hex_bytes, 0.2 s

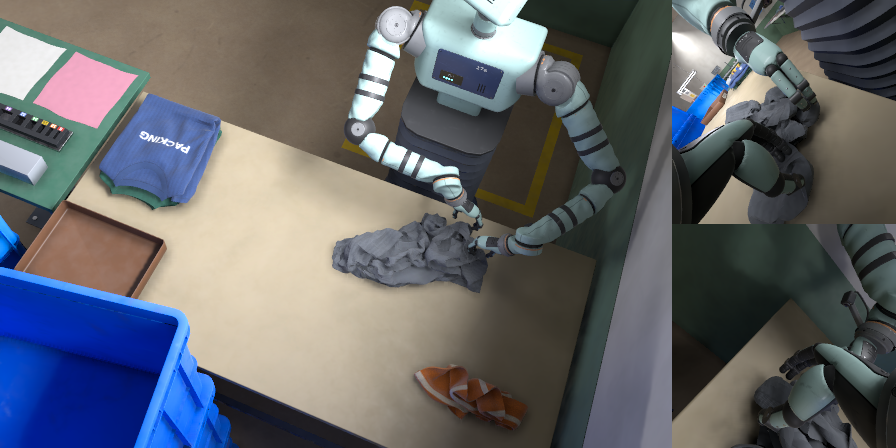R 484 1819 996, 0 100 0, 88 0 -48, 52, tips 12 7 104, 17 72 105, 3 72 105. L 526 1830 892, 0 100 0, 94 0 -35, 28, tips 13 -19 105, 18 -60 105, 3 -60 105. Base. Camera 2671, 4 88 47, 100 -5 0

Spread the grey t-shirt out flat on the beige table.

7FE8048418048047E259880080080080080080080080080080280282F7FC7F680FA5C800800800800800800800800800800800800
